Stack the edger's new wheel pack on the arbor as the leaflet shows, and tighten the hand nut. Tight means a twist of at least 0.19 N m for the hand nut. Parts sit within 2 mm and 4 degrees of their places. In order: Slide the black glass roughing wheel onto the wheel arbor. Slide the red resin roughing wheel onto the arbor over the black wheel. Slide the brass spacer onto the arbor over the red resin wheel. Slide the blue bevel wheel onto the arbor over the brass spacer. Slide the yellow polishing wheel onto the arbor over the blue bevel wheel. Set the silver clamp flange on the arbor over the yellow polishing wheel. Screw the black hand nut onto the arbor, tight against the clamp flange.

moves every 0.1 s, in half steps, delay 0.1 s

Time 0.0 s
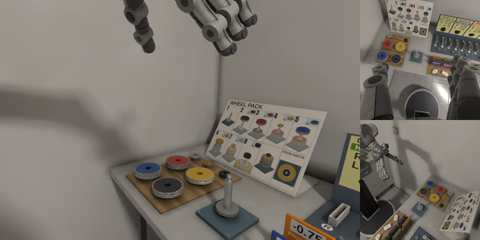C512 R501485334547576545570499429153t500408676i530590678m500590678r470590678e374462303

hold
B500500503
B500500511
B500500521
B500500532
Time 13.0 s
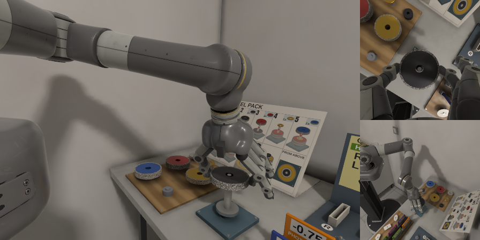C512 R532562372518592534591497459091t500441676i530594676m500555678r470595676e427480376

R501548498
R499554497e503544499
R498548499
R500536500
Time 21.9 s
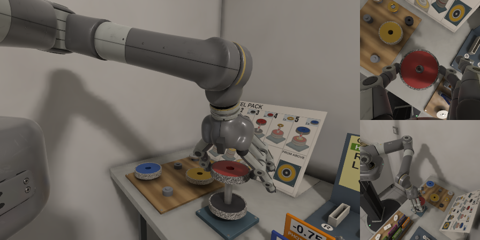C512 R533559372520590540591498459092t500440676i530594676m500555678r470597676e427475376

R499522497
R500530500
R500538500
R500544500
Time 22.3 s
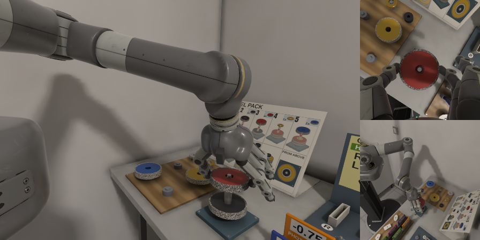C512 R533565372520590540591498459092t500440676i530594676m500555678r470597676e428479376

R499544497
R501534498e500534500
R500522500
R498514499
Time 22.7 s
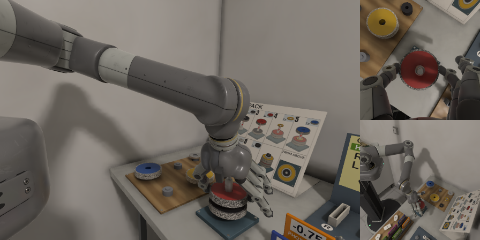C512 R533574372520590540591498459092t500440676i530594676m500555678r470597676e429486377

R500510500
R500506500
R498504499
hold
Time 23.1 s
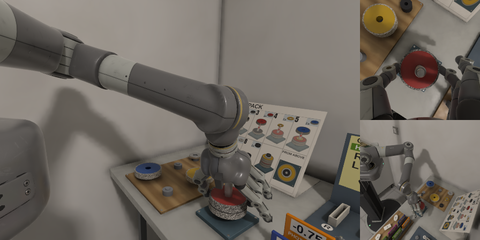C512 R533577372520590540591498459092t500440676i530594676m500555678r470597676e429488377

R501500498
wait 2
Rt500524498m500464494r500499500
R500494500t500508500m500488500
R500480500t500499500m500501500r500501500
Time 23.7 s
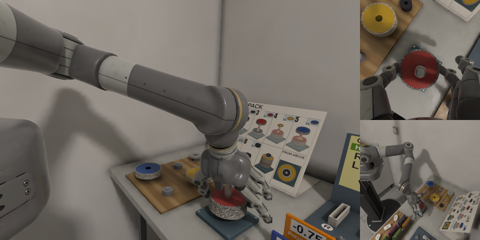C512 R533578372520589540591497459092t500440676i530594676m500555678r470597676e429489376

R500462500t500499500m500501500r500501500
R500448500
R499448497t500499500i500504498m500502500r500503498
R498468499t500497500i500517491m500507500r500515491e501482498
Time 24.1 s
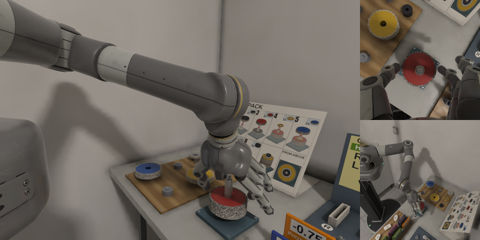C512 R533570372521589540591497459095t500438676i530594676m500556678r470597676e428483377

Rt500498500i500520489r500517490
Rt500500499i500517490r500516490
Ri500515489r500514490
Rt500500499i500511492r500510491
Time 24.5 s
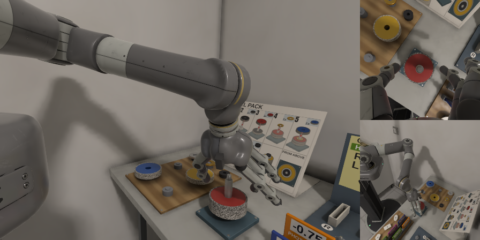C512 R532566372520589540591498459102t500437676i530611667m500562678r470611668e428481376

Rt500499500i500508494r500508493
Rt500498500i500504497
R502498501t500501500i500501499m500496500
R501486510t500510500m500489500
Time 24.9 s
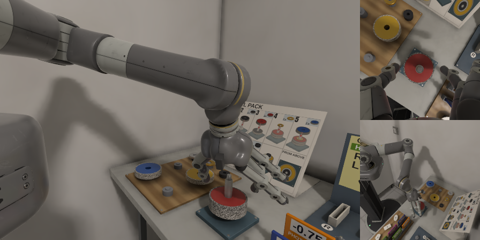C512 R532566372520589540591498459104t500436676i530624658m500563678r470624658e428481376

R499474522t500512500m500489500
R498472552499506502500m500488500
R499474582499512502500t500506500m500488494e456506493
R498482600497516501500t500504500m500488490e457522491
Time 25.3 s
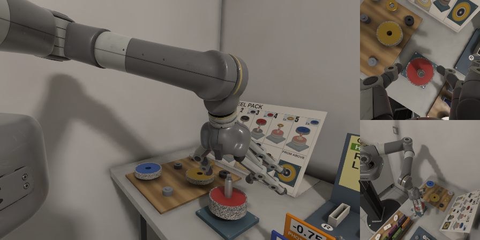C512 R533563376521590539591498458086t500444676i530623659m500553678r470625657e425478376

R497492606495520502500t500505500m500487484e457530494
R498498609495524502500t500511491m500496493e467536493
R499504607497528501500t500512487m500496493
R497508606496530502500t500512484m500498496
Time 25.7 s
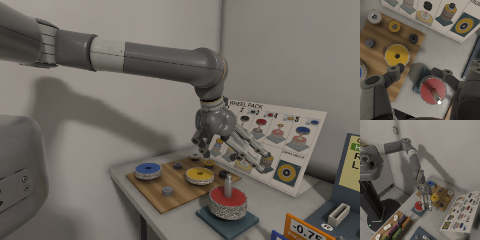C512 R532560401525591532583498444062t500451675i530622659m500536664r470625657e417484374

R497510606496530502500t500508494i500502498m500495497r500499501e509536500
R498518605496530502500t500507503i500499501m500487494r500494505e520542502
R499524603497530501500t500497503i500502498m500500499r500501500e530544503
R499532603497528501500t500499496i500503497e544540504
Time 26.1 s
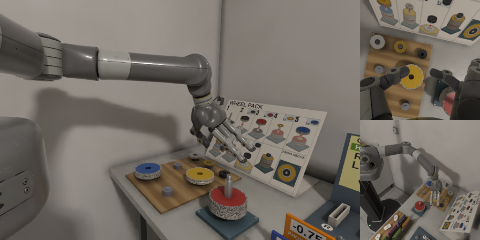C512 R531562424529593522567497426044t500464663i530622660m500531661r470623658e419492374

R500540597496526502500t500500494m500504500r500503498e558536503
R500548576496524502500t500499495i500504496m500503500e564538502
R500556553499522502500t500499499m500502500
R500548528502518501500t500499499
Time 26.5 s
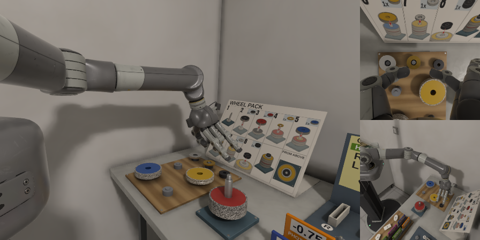C512 R531570443531594513552494415045t500464659i530621660m500532659r470625657e432500376

R500532509502512501500i500505496
R500516500
Ri500503497
R501500498
